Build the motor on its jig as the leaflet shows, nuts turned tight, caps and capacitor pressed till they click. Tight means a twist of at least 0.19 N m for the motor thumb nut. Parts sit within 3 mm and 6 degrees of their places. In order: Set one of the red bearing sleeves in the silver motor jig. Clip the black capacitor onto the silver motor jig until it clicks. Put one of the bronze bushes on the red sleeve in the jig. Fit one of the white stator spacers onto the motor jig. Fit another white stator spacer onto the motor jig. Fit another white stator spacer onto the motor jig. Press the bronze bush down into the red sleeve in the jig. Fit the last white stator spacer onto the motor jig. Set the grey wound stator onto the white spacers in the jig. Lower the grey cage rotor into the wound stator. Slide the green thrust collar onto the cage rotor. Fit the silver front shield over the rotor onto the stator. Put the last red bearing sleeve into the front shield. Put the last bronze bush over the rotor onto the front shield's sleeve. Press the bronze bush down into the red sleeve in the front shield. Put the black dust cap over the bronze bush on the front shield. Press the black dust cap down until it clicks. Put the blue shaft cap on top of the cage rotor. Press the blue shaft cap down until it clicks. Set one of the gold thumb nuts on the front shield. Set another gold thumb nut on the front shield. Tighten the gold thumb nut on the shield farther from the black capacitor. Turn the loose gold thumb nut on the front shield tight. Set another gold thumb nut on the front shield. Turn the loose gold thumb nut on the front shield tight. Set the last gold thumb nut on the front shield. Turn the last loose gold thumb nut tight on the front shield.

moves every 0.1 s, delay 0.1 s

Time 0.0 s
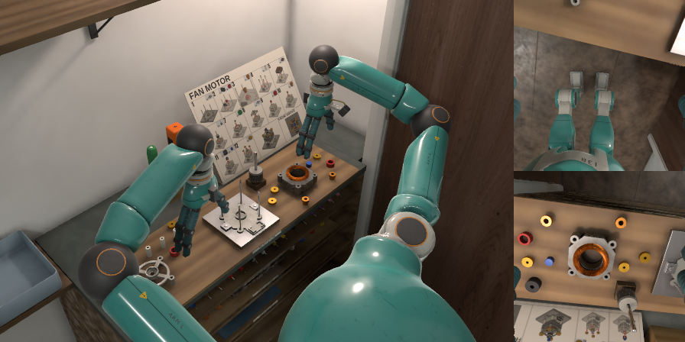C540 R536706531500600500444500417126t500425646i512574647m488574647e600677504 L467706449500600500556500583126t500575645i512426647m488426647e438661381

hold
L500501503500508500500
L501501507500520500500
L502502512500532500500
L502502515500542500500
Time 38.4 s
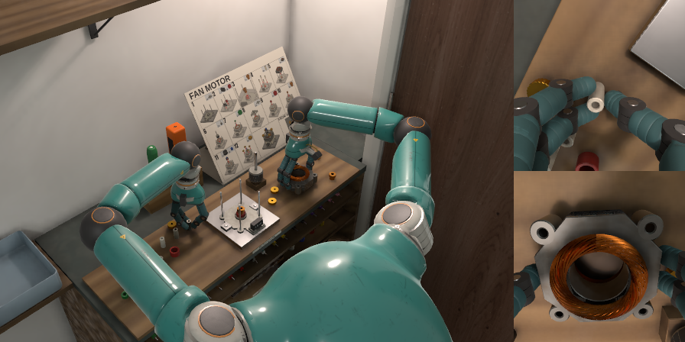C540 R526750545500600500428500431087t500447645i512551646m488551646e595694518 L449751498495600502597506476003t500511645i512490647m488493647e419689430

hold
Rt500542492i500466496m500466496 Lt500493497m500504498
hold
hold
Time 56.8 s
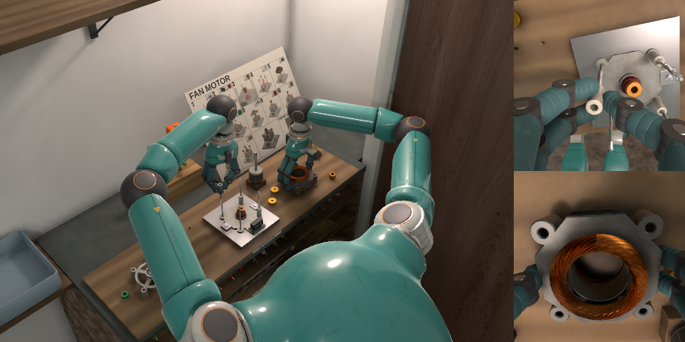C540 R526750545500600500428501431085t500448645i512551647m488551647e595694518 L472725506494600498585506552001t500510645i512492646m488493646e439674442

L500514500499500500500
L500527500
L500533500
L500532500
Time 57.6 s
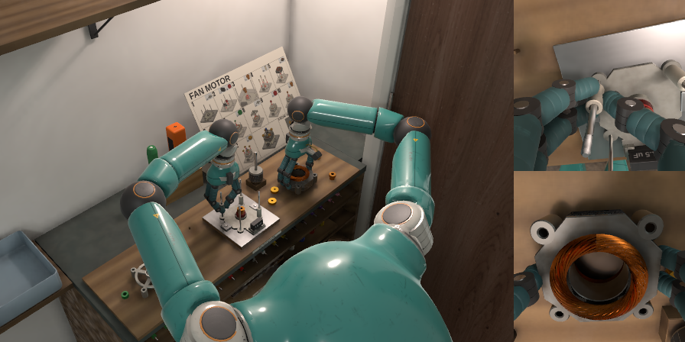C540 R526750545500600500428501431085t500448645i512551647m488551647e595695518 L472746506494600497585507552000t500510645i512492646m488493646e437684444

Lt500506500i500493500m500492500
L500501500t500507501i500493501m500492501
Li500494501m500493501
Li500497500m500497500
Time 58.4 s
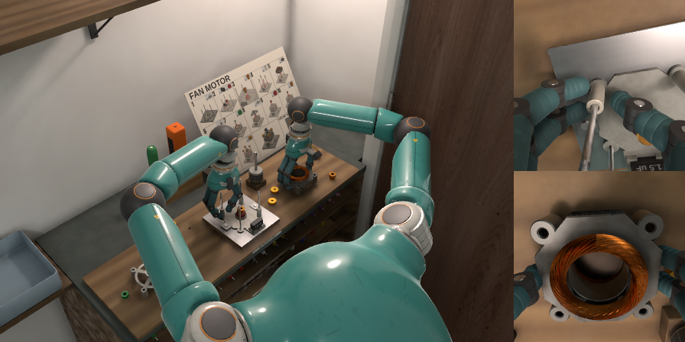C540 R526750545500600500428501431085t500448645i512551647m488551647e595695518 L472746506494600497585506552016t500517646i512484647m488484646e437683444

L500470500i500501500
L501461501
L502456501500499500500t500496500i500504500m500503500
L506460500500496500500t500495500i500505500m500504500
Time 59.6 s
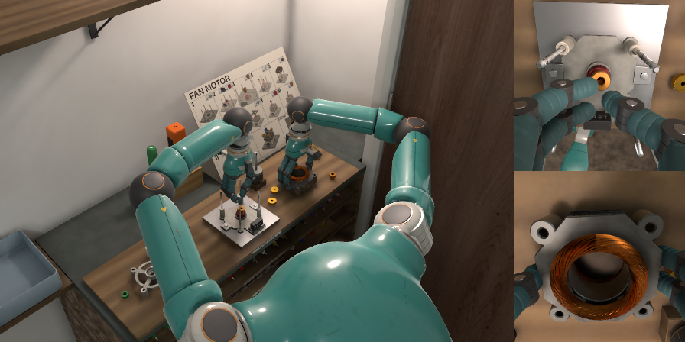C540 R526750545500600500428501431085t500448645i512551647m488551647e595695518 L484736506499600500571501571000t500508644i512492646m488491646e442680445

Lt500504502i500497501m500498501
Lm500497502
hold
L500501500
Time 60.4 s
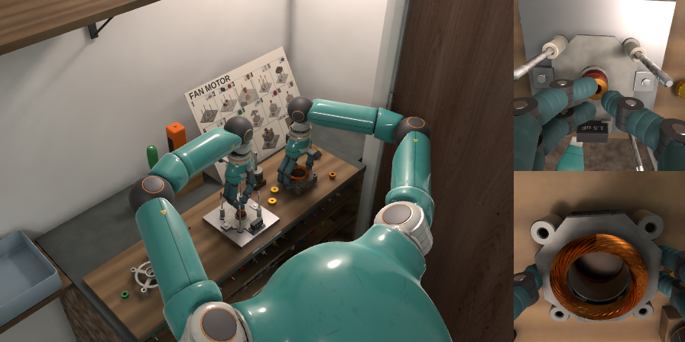C540 R526750545500600500428501431085t500448645i512551647m488550647e595695518 L485741507500600500571500571003t500511645i512490646m488490646e441682446

L500505500
L500504499
L500506499
L500507498
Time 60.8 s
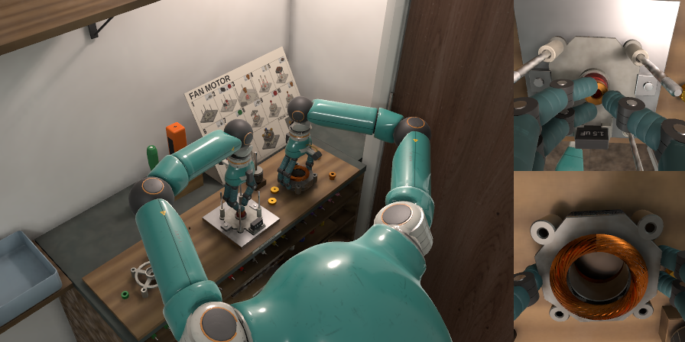C540 R526750545500600501428501431085t500448645i512551647m488550647e595695518 L485742507500600501571499571003t500511645i512490646m488491646e441682446

Lm500498502
Lm500496502
Li500497502m500495503
hold
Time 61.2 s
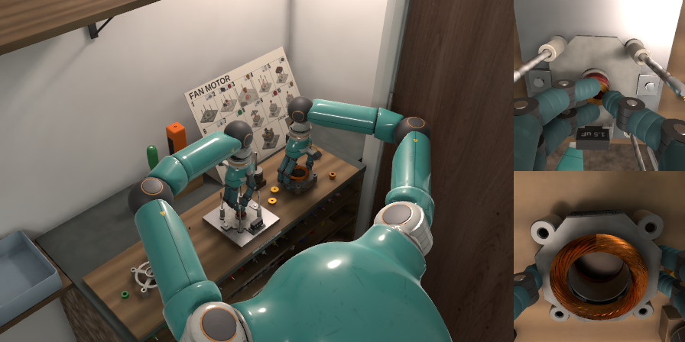C540 R526750545500600500428501431085t500448645i512551647m488550647e595695518 L485743506500600501571499571001t500511645i512492645m488493645e441682446

Li500496503m500494504
L499505499m500493504
L498506499i500496503
L497507498m500492503
Li500495503m500491504
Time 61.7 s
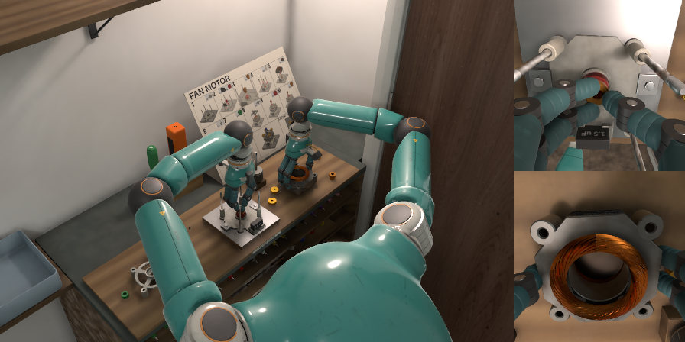C540 R526750545500600501428501431085t500448645i512551647m488550647e595695518 L485742506500600501571499571001t500511645i512492646m488493646e441682445

Li500494502
L499506499i500495502m500492503
Li500495502m500492503
Lm500492503
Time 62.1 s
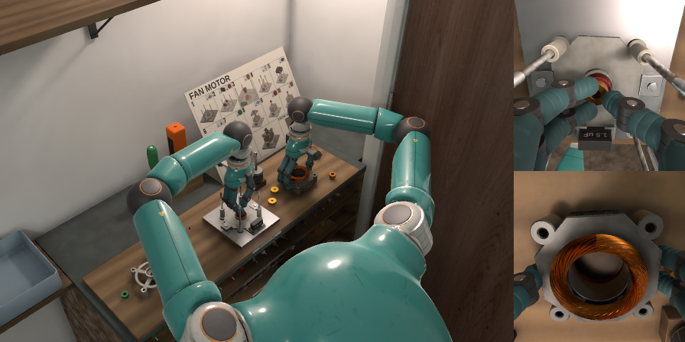C540 R526750545500600500428501431085t500448645i512551647m488551647e595695518 L484743506500600501571499571003t500511645i512491647m488491647e440682445

Li500495502
Lm500491503
L499508500
L500510500
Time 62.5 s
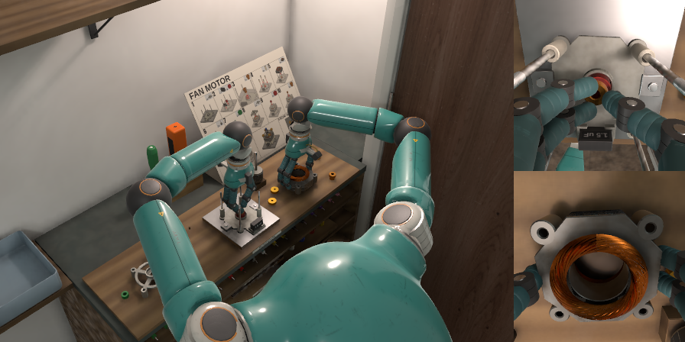C540 R526750545500600501428501431085t500448645i512551647m488550647e595695518 L484743506500600501571499571004t500511645i512490647m488491647e440682445

L500512500
L500514500i500496501
hold
Li500496502
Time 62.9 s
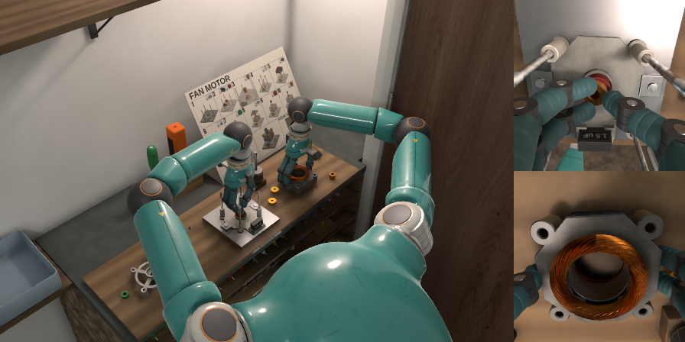C540 R526750545500600501428501431085t500448645i512551647m488550647e595695518 L484743506500600501571499571004t500511645i512490646m488490646e440683445

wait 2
L500513501
L501513501
L501513502m500493504
L502513502i500497503
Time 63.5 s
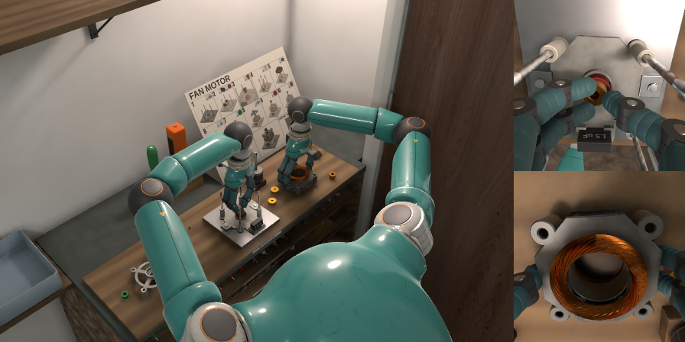C540 R526750545500600501428501431085t500448645i512551647m488550647e595695518 L484743506500600501571500571005t500511645i512489646m488489646e441683446

Lm500494504
Li500499502
hold
Lm500496503
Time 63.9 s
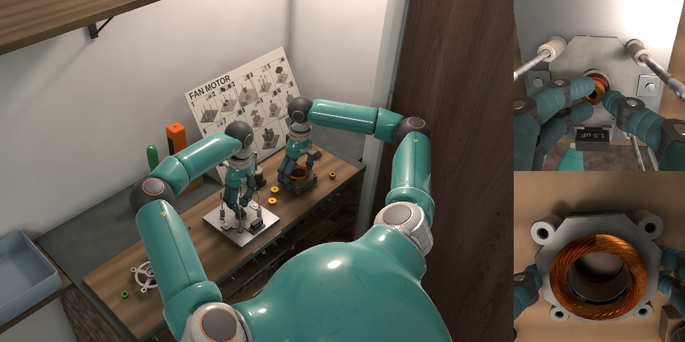C540 R526750545500600501428501431085t500448645i512551647m488550647e595695518 L485743506500600501571500571006t500511645i512488647m488488647e441683446

L500512501i500500501
L500505500m500496503
L500498500499500499500i500500501m500496503
L501495501i500501501m500497502
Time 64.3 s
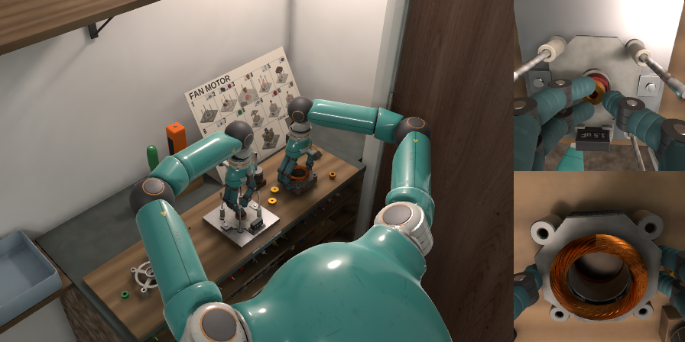C540 R526750545500600500428501431085t500448645i512551647m488551647e595695518 L485743506500600500571500571006t500511645i512488648m488488648e441683446

L502496502i500502500m500499501
L503499503i500502499m500503498
L503502503m500504497
L502504502
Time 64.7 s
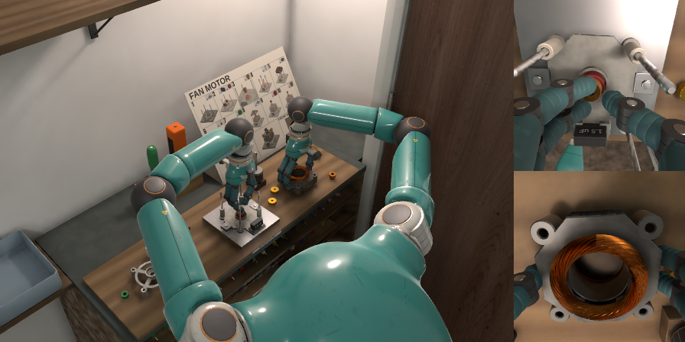C540 R526750545500600500428500431085t500448646i512551647m488551647e595695518 L486742507500600499571500571005t500511645i512490648m488487649e443682447

L501506501i500500499
L500507500
L500509500
L501511501
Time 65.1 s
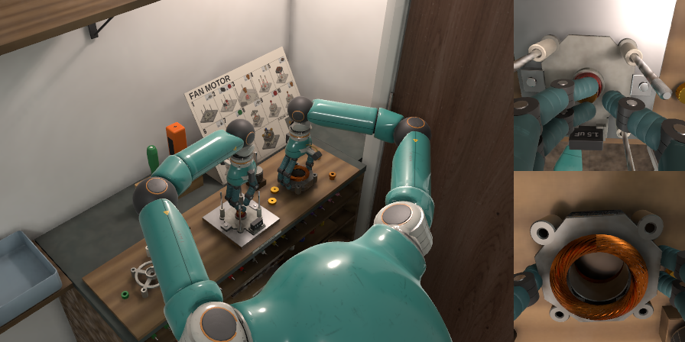C540 R526750545500600500428500431085t500448646i512551647m488550647e595695518 L486743508500600500571500571003t500511645i512491646m488491646e443683447

L501512501m500499501
Li500497502m500498502
Li500496503
Lm500497503
Li500495503
L500510500i500494503m500496503
L500505500i500494504m500496503
L500499500i500493504m500496504
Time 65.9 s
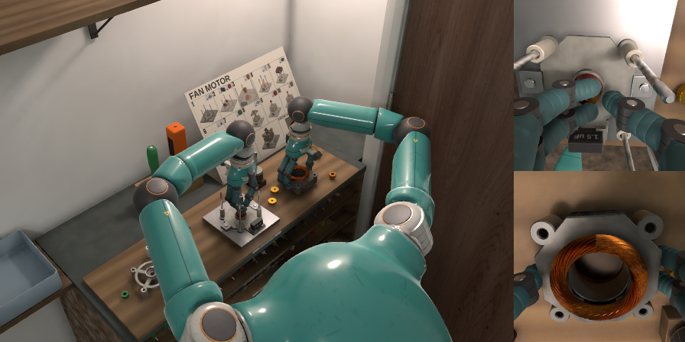C540 R526750545500600500428500431085t500448645i512551647m488550647e595695518 L486744508500600500571500571002t500511645i512493645m488492645e443684447

L500493500i500493504m500496503
L499487500m500496502e500490498
L498476499i500500499m500500499e501483496
L495468498t500503500i500500498m500498498e500481495
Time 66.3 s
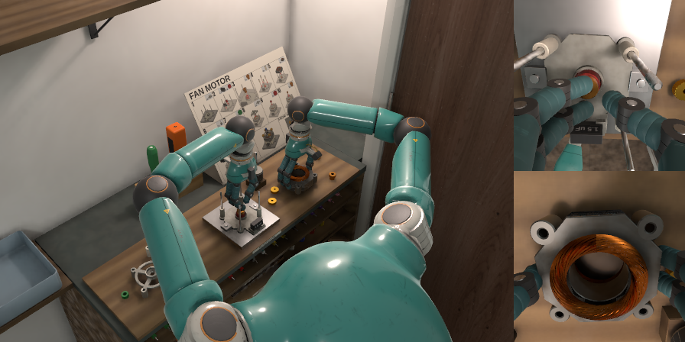C540 R526750545500600500428500431085t500448646i512551647m488551647e595695518 L486739508501600500571500571007t500511645i512486649m488488649e443682447

L487465493t500508500i500496498m500495498e492482491
L476467488
L464478481499500501500t500505500
L455490476
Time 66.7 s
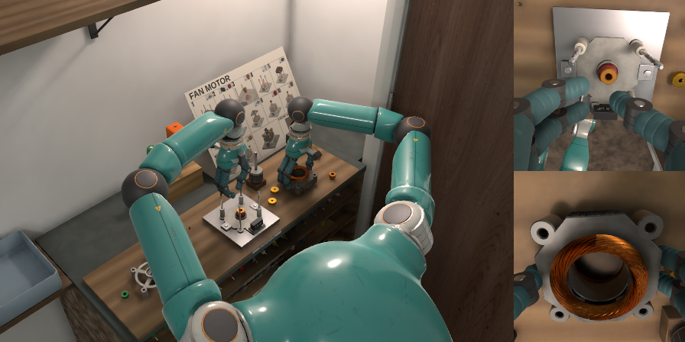C540 R526750545500600500428500431085t500448645i512551647m488551647e595694518 L476725503500600499571500571018t500518645i512483647m488484646e436673440

L451500474
L451507474499500501500
L452514474
L452517475499500501500
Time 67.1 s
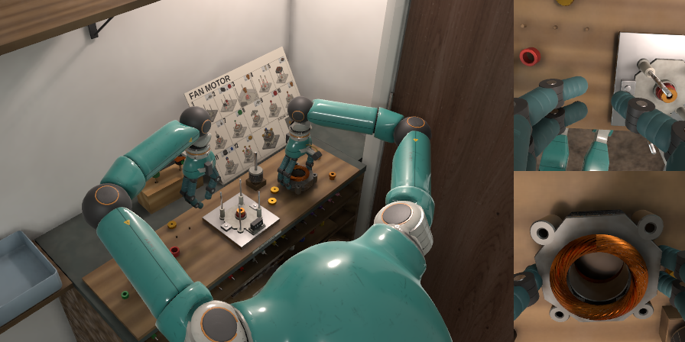C540 R526750545500600500428500431085t500448646i512551647m488551647e595694518 L455727491499600499571502571019t500519645i512482647m488483646e420674427

L452520475499500501500
L454521475499500501500e475509470
L456522476499500501500e479507471
L459522478499500501500
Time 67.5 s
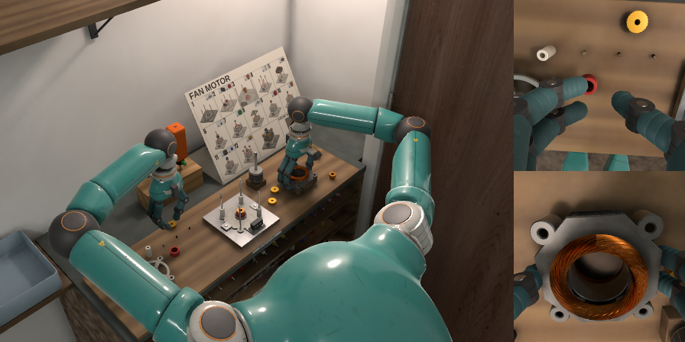C540 R526750545500600500428500431085t500448645i512551647m488551647e595694518 L438735482498600498571503571019t500519645i512482647m488483646e411677417

L468519483
L478513488499500501500
L489506494
hold
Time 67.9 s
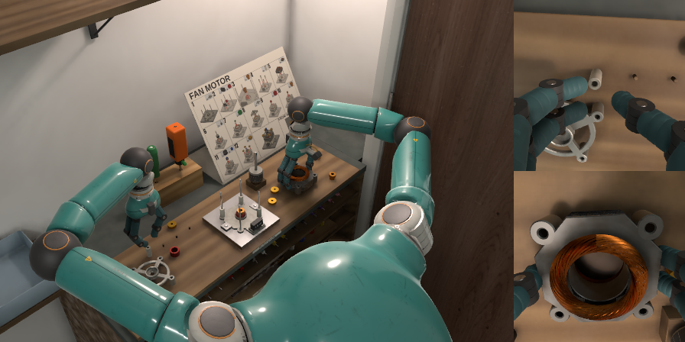C540 R526750545500600500428500431085t500448646i512551647m488551647e595694518 L425742475497600497571505571019t500519645i512482647m488483646e404681406

hold
hold
L501508501
L501516501
L500521500
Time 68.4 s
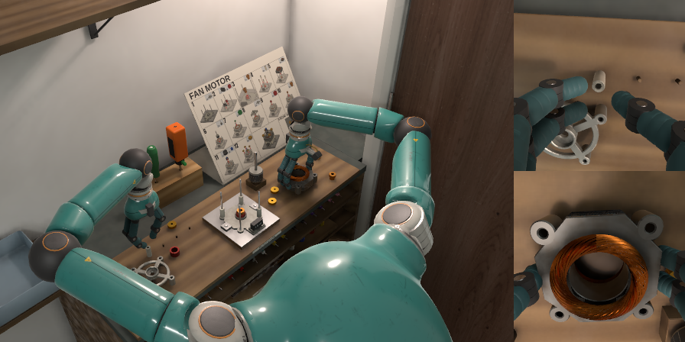C540 R526750545500600500428500431085t500448645i512551647m488551647e595694518 L425744475497600496570505571019t500519645i512482647m488483646e404682407

L500521500t500496500i500505500m500504500
L500516500i500506500m500505500
L500508500t500496500
L500503500t500496500i500506500m500505500
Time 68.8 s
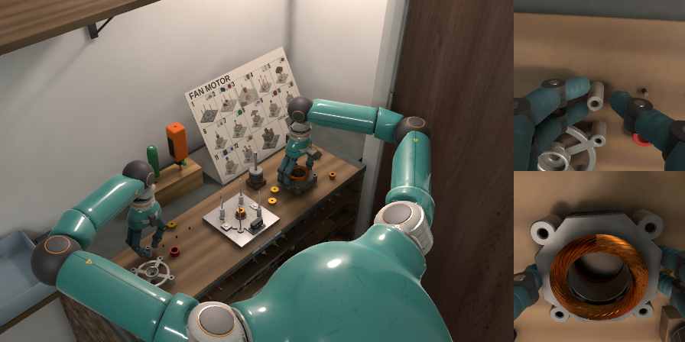C540 R526750545500600500428500431085t500448645i512551647m488551647e595694518 L425751475497600496570505571014t500516645i512485647m488485647e404685407

Lt500496500i500506500m500505500
Lt500496500i500506500m500505500
Lt500495500i500506499m500505500
Lt500499500i500502499m500501500
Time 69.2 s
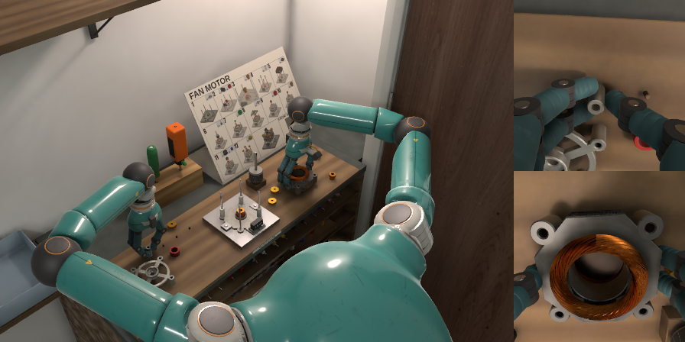C540 R526750545500600500428500431085t500448645i512551647m488551647e595694518 L425752475497600496570505571005t500512645i512491647m488490647e403685407

Lt500495498i500504498m500503498
Lt500492496i500507497m500506497
Lt500490495i500508496m500507496
L500499500i500508497m500508497
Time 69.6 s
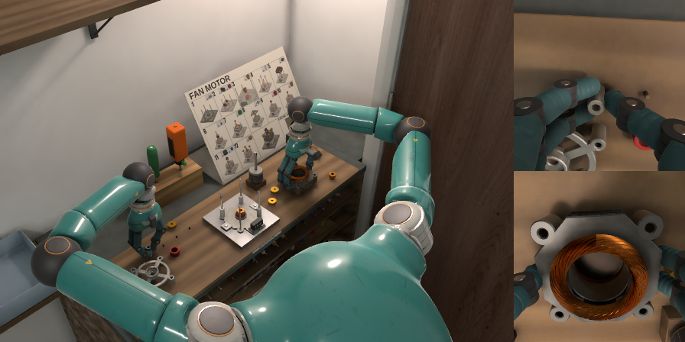C540 R526750545500600500428500431085t500448645i512551647m488551647e595694518 L425752475497600496570505571002t500511645i512493647m488491647e403685407

L501490500
L504480502i500506498
L515474505500499500500
L527474508500497500500e510485513
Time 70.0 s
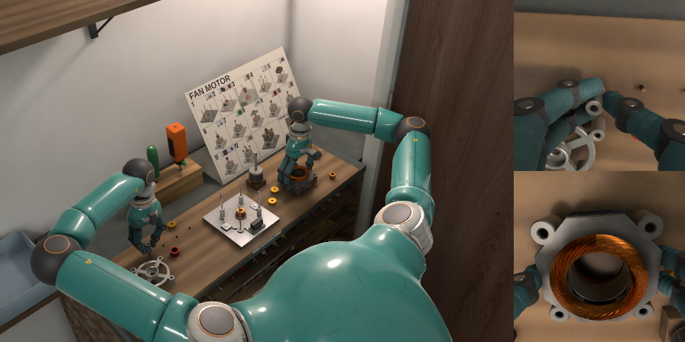C540 R526750545500600500428500431085t500448645i512551647m488551647e595694518 L427746476497600497570505571000t500510645i512494646m488491646e405682408

L537475511500497500500e515484521
L542477514500497500500
L544479514500496500500
L545480514500496500500
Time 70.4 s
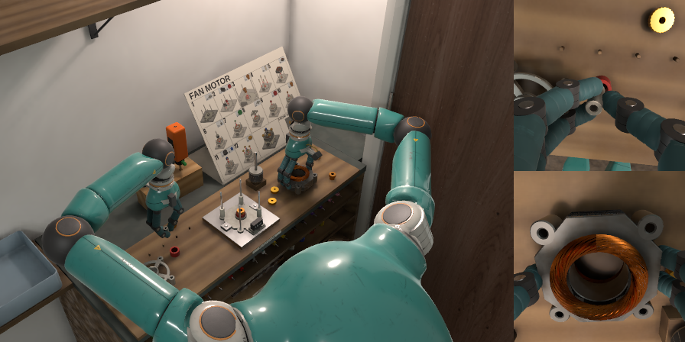C540 R526750545500600500428500431085t500448645i512551647m488551647e595694518 L443736481497600497567505574000t500510645i512494646m488491646e412677418

L545481514500496500500
L545482514500496499500
L547482515500496499500
L546483514500496500500e532486524
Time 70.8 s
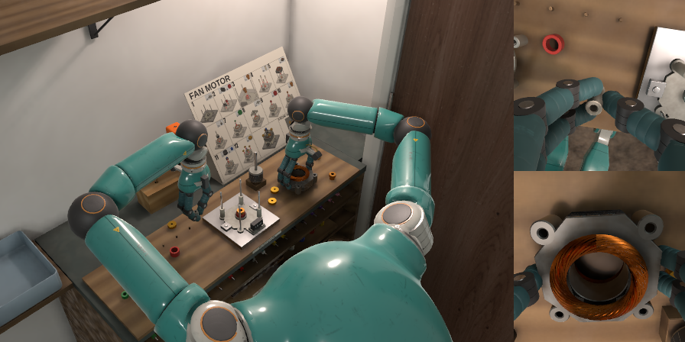C540 R526750545500600500428500431085t500448646i512551647m488551647e595694518 L460728486497600496563505578000t500510645i512494646m488491646e420673426

L544484514500497500500
L540485513500497500500
L531489510500497500500
L522492506
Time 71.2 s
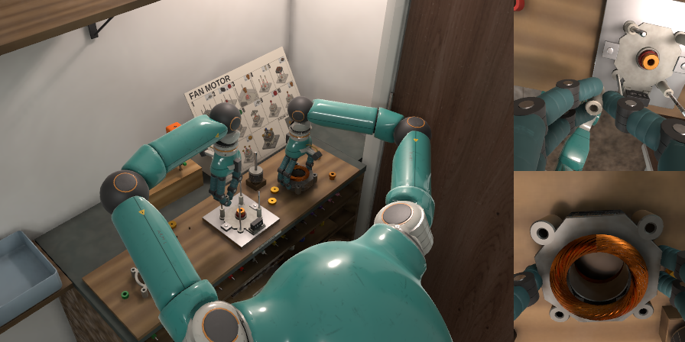C540 R526750545500600500428500431085t500448645i512551647m488551647e595694518 L478721492497600496559505581000t500510645i512494646m488491646e433669436

L511497503
hold
hold
hold
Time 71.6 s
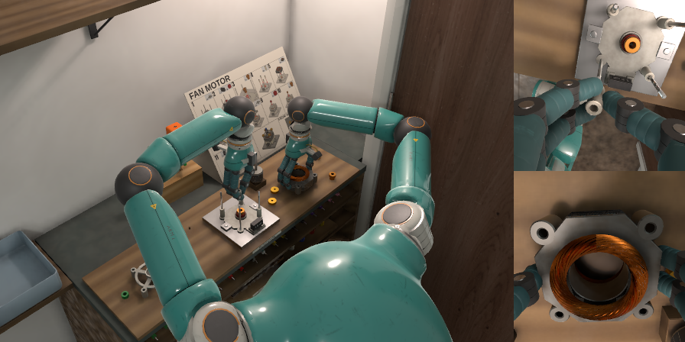C540 R526750545500600500428500431085t500448645i512551647m488551647e595694518 L484719494497600496557505582000t500510645i512494646m488491646e438667439

L500507500498500501500i500505498m500509497
L500514501496500502500
L500515501496500502500
L500511500
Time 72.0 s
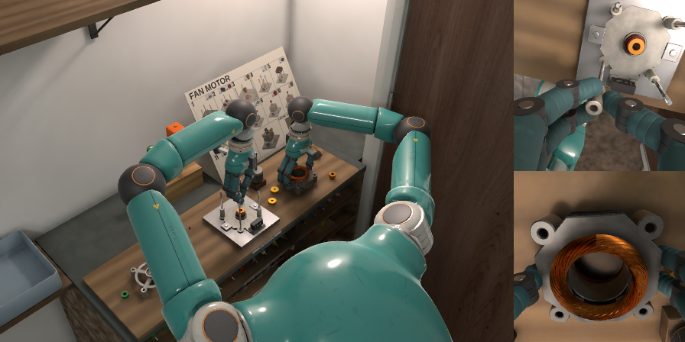C540 R526750545500600500428500431085t500448646i512551647m488551647e595694518 L484723494495600492557509581000t500510645i512494646m488492647e439669440

hold
Lt500495498i500503499m500506497
hold
hold
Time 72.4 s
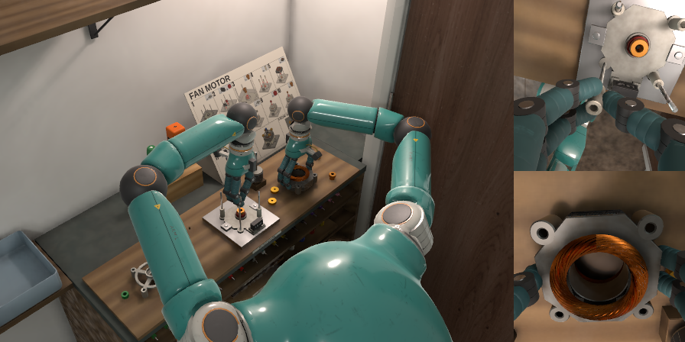C540 R526750545500600500428500431085t500448646i512551647m488551647e595694518 L484725493495600492557510581000t500510645i512494647m488492647e440670441

L500513501
L500527501
L500533500
L500532500
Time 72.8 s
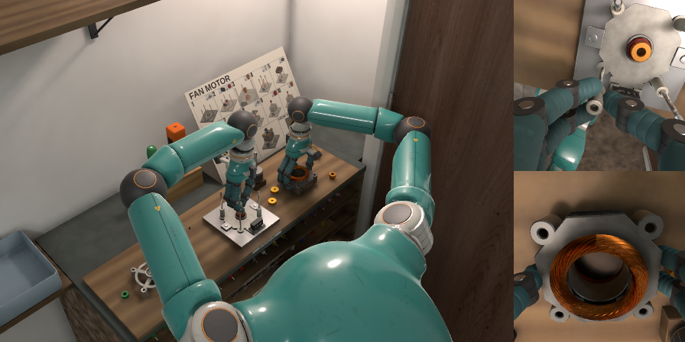C540 R526750545500600500428500431085t500448645i512551647m488551647e595694518 L484734494495599491557510581001t500510645i512494647m488492646e439675442

L501532500
L501530500t500496498i500502499m500505498
L501521500t500499500i500501500m500502500
L500511500t500501500i500499500m500499500
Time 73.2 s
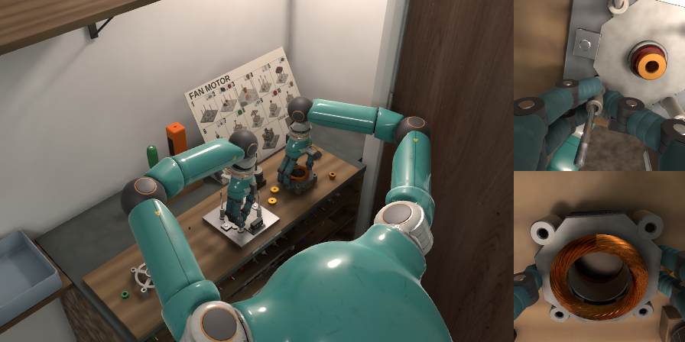C540 R526750545500600500428500431085t500448645i512551647m488551647e595694518 L485746494495599491557510581001t500511645i512494647m488491647e438681444

L500504500t500502500i500498500m500498500
Lt500503500i500497500m500497500
Lt500504500i500495500m500496500
Lt500504500i500491500m500494500
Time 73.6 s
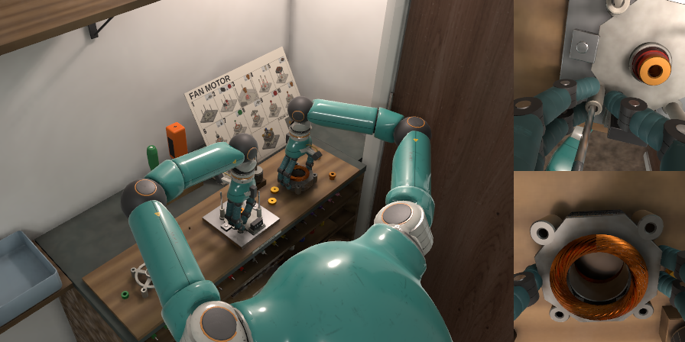C540 R526750545500600500428500431085t500448645i512551647m488551647e595694518 L485747494495600492557510581006t500513645i512492647m488489647e438682444

Li500490499m500494499
Li500493500m500496500
R500498500 Li500498500m500499500
R498488498 L500496500i500501500
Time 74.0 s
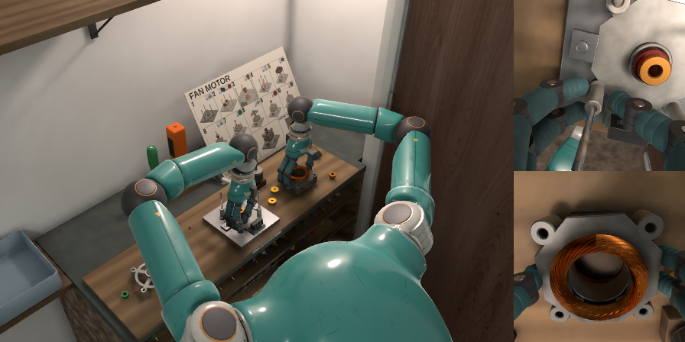C540 R526750545500600500428500431085t500448646i512551647m488551647e595694518 L485747494495600492557510581016t500516645i512483646m488483646e438682444

R494475495 L500490500i500502500m500501500
R485463487 L500478500
R478458479e481484503 L500469499
R472460473e478485503 L499461499
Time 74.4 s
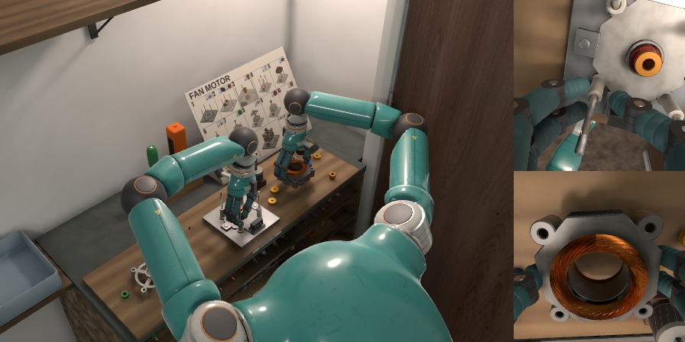C540 R522740542500600500428500431085t500448646i512551647m488551647e593692518 L485741494495600492557510581015t500516645i512484646m488484646e438679443

R470465472500499500500e474487504 L498458498500499499500t500504500i500496500m500496500
R469470470e471489502 L492462494500497500500e496477488
R468471470e469488501 L483470487500495500500e487481484
R467473469500499500500e468486499 L471481479501492500500
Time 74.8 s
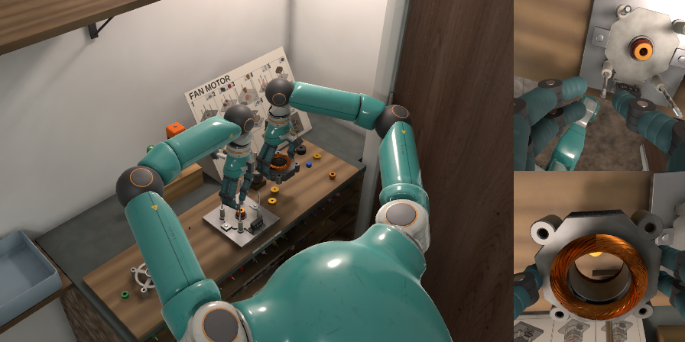C540 R509727529500600500429500430085t500448646i512551647m488551647e582686520 L482724492495600492555509583021t500520645i512481646m488481646e438670440

R466476468e466482497 L461492472501489500500
R465480467e466482495 L457502469501488500500
R465483467e467486494 L457508468501488500500
R469493470500499500500e469492494 L457514468500487500500
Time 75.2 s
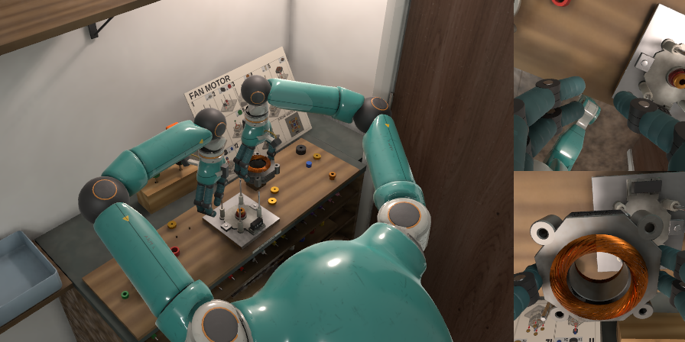C540 R492718514500600500429500429085t500448646i512551647m488551647e564679518 L464723479497600493539507592023t500520645i512480646m488480646e420667423

R474499475 L457514469501487500500
R483508483 L458518469501488500500
R491511492 L459518470501489500500
R498508497 L459520470500489500500
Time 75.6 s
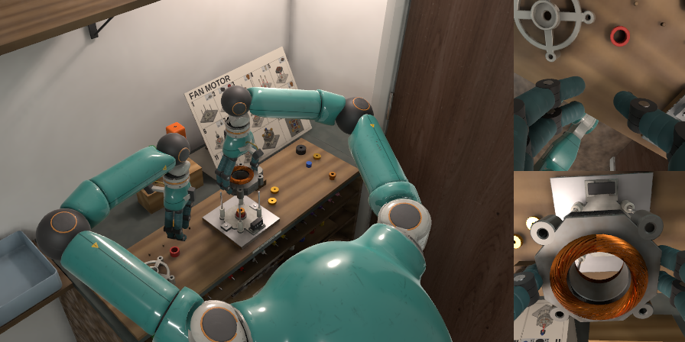C540 R484721506500600500430501429085t500448646i512551647m488551647e556679517 L445730465499600495522506597023t500520645i512480646m488480646e407671405

L460521471500488500500e482507457
L459522470500488500500
L460522470501488500500
L462523471501489500500
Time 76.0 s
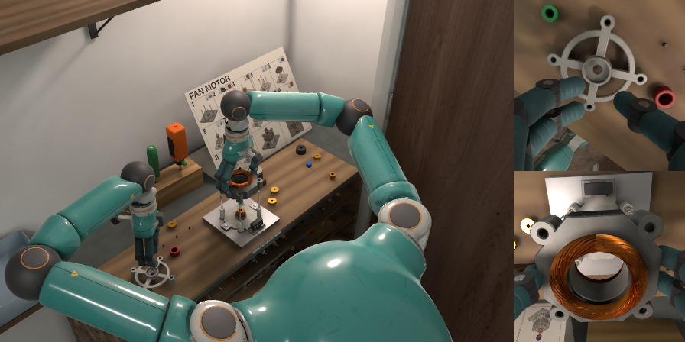C540 R484722506500600500430500429085t500448646i512551647m488551647e556680517 L430738454500600495506505600023t500520645i512480646m488480646e401674391

L464521473500490500500
R500497500 L472517479500492500500
L481512486500494501500
L490506493
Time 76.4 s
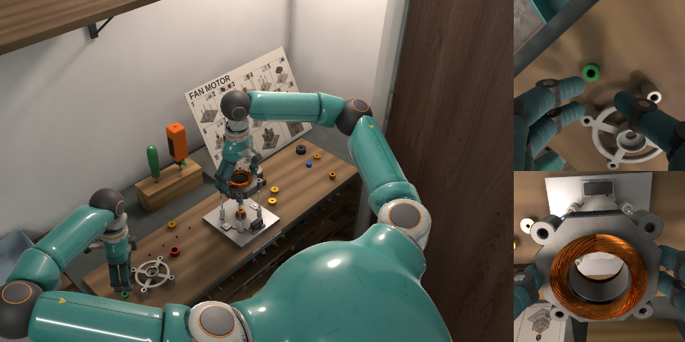C540 R484722506500600500430500429085t500448646i512551647m488551647e556680517 L416747444501600496492504600023t500520645i512480646m488480646e398679374

hold
hold
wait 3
R500497499
hold
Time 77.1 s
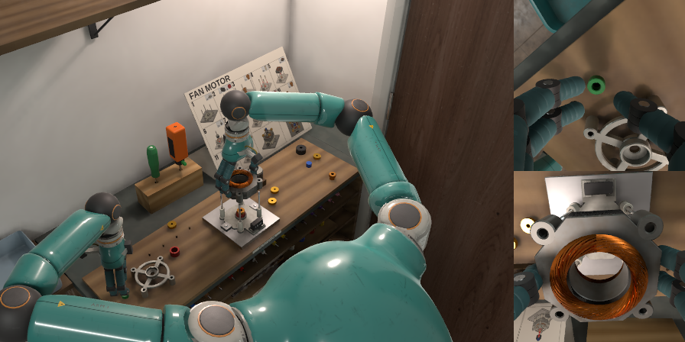C540 R484722506500600500430500429085t500448646i512551647m488551647e556680517 L415747443500600496491504600023t500520645i512480646m488480646e398679374

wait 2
R500502499
R500506498
R500508499500501500500
R500506500
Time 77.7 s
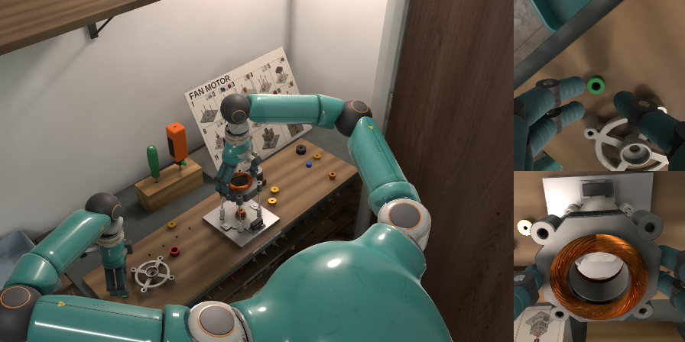C540 R484725506500600500429500429085t500448646i512551647m488551647e556681517 L415747443500600496491504600023t500520645i512480646m488480646e398679374

hold
R501499499
hold
hold
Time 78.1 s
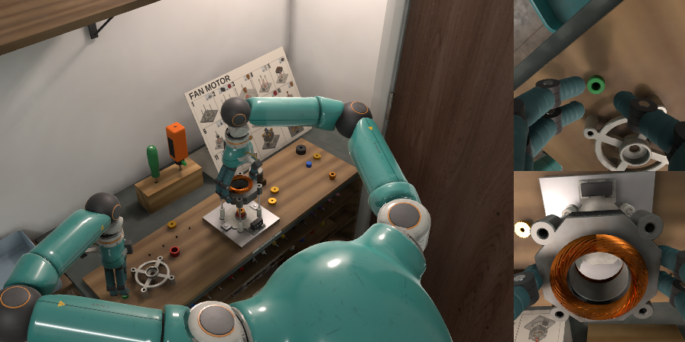C540 R484726506500600500429500429085t500448646i512551647m488551647e556682517 L415747443500600496491504600023t500520645i512480646m488480646e398679374

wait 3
R500505500 L501507499
R500513500 L501515498t500497500i500504500m500504500
R500518500 L501518499t500496500i500505500m500505500
R500517499 L500516499
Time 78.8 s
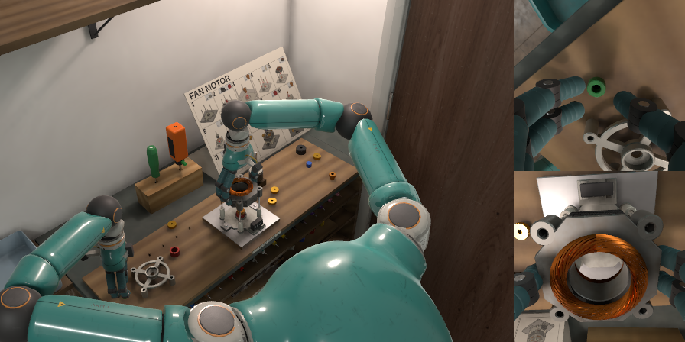C540 R484731506500600500429500429085t500448646i512551647m488551647e556685518 L415751443500600496491504600021t500519645i512482647m488482647e397681374

R500516499499499501500 L500510499t500496500i500505500m500505500
R500518499t500531496i500474498m500473498 L500504499t500496500i500505500m500505500
R500513500500500500500t500511500i500491500m500491500e502504501 Li500505500m500505500
R500507500t500499500i500501500m500501500e500499500 Lt500496500i500505500m500505500
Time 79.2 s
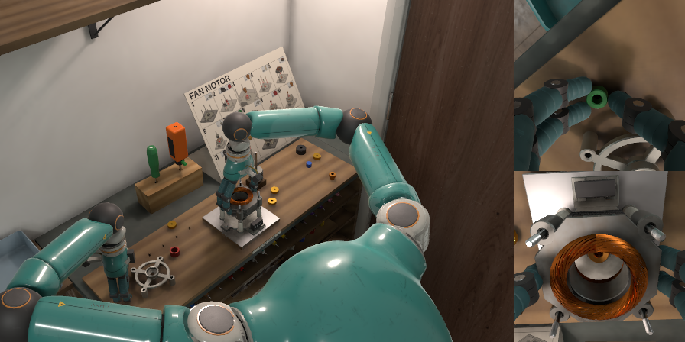C540 R484739506500600499430499429086t500448645i512551647m488551647e557689519 L415754443500600496491504600011t500515645i512487647m488487647e397682374

Rt500498500i500502500m500502500 Lt500499499i500501499m500501499e501496501
Rt500498500i500504500m500504500 Lt500496498i500503498m500503498
Rt500497500i500504500m500504500 Lt500495498m500503498
Rt500494500i500506500m500506500
